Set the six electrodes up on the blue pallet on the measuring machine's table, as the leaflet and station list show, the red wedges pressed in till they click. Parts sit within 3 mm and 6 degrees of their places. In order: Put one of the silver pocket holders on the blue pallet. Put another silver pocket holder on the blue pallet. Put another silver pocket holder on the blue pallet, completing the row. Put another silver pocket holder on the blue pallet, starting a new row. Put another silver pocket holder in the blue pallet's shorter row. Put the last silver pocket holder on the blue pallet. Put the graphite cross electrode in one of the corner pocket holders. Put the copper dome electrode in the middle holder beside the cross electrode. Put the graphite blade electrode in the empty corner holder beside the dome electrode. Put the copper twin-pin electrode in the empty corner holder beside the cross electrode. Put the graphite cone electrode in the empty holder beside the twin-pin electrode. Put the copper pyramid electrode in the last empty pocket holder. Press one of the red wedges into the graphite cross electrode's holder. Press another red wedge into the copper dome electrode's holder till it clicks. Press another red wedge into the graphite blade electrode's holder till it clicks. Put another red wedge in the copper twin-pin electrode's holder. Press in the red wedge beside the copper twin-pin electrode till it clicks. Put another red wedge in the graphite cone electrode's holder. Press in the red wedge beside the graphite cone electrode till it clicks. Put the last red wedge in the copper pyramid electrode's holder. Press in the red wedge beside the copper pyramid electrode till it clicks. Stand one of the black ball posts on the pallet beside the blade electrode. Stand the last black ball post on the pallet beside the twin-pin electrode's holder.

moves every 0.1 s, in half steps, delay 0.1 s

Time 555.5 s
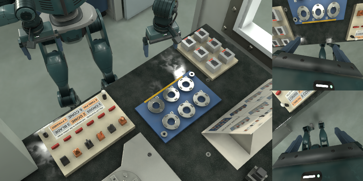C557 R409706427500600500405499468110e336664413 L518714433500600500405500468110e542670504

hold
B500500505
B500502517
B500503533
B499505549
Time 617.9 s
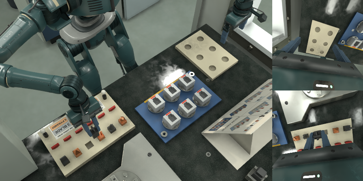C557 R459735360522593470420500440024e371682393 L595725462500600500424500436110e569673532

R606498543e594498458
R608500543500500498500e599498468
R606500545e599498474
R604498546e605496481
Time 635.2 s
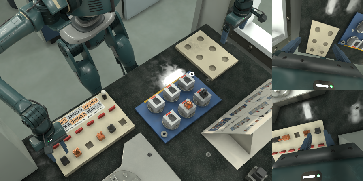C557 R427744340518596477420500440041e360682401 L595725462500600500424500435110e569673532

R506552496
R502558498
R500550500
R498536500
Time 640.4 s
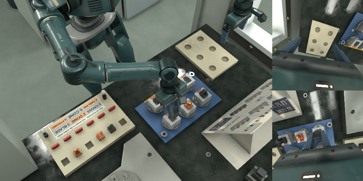C557 R531738379518596477420500439024e446683390 L595725462500600500424500435110e569673532

R500542500
R500536500
R500528500
R500514500
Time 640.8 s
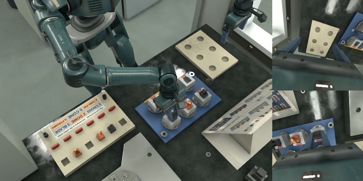C557 R531747379518596477421500439024e446688390 L595725462500600500424500435110e569673532

hold
hold
R500504500500500500516
hold
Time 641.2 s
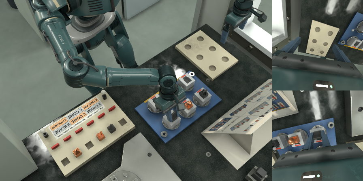C557 R531748379518596477421500439024e446688390 L595725462500600500424500435110e569673532

hold
hold
R500490500
R500478500
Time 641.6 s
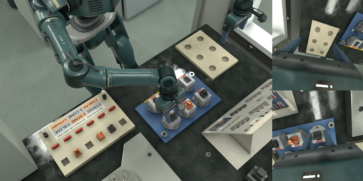C557 R531748379518596477421500439040e446688390 L595725462500600500424500435110e569673532

R500458500
R500440500
R490436496
R470446493
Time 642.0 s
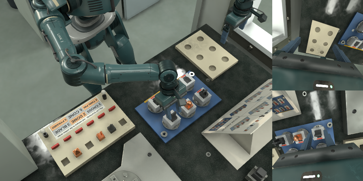C557 R531738379518596477421500439040e445684390 L595725462500600500424500435110e569673532

R441466487502500502500
R413484480
R395496475504500504500
R389502475
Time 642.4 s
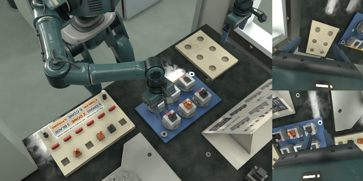C557 R516732376517596477421500439040e434680385 L595725462500600500424500436110e569673532

R389504477504500504500
R389506477504500504500
R387506475504502504500
R387508475504502504500
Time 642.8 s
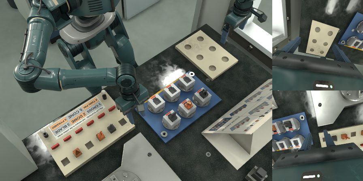C557 R493733370515597480421500439040e412681382 L595725462500600500424500435110e569673532

R387508475504500504500
R389510475504500504500
R401520478504500504500
R421534483
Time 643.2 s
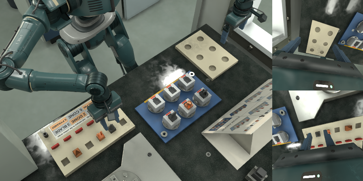C557 R470735365513598482420500440040e390682385 L595725462500600500424500435110e569673532

R450536490
R478528495
R494516498
R502510500
